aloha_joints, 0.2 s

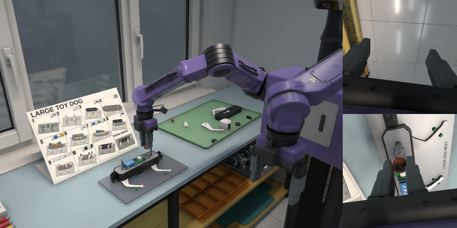R joints 123 -11 -50 101 76 -67 -57, 452 -470 835, -1 0 -100, -12 99 0, 22. L joints 161 1 16 97 15 -77 39, 492 151 1017, 0 0 -100, 0 100 0, 94. Torso joints 657. Base. Camera 1026 476 1461, -54 -73 -41, -80 60 -1
[2.818, 0.017, 0.278, 1.696, 0.266, -1.346, 0.686, 1.00, 2.149, -0.194, -0.872, 1.760, 1.329, -1.164, -0.992, 0.24, 0.657, 0.000, 0.000, 0.000]

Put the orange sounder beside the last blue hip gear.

[2.818, 0.018, 0.278, 1.696, 0.265, -1.346, 0.685, 1.00, 2.102, -0.168, -0.837, 1.747, 1.346, -1.097, -1.034, 0.00, 0.657, 0.000, 0.000, 0.000]
